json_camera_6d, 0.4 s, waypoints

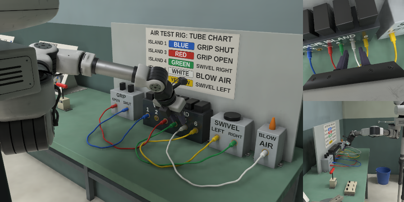R 100 70 1100, 37 62 69, 77 21 -61, 32. Base. Camera 521, -1 -95 -33
{"arm": {"position": [0.100, 0.070, 1.100], "rotation": [0.524, -0.753, 0.399, 0.767, 0.213, -0.605], "gripper": 0.032}, "base": [0.000, 0.000, 0.000]}

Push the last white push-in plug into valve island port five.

{"arm": {"position": [0.054, 0.031, 1.028], "rotation": [0.525, -0.751, 0.401, 0.768, 0.213, -0.604], "gripper": 0.032}, "base": [0.000, 0.000, 0.000]}
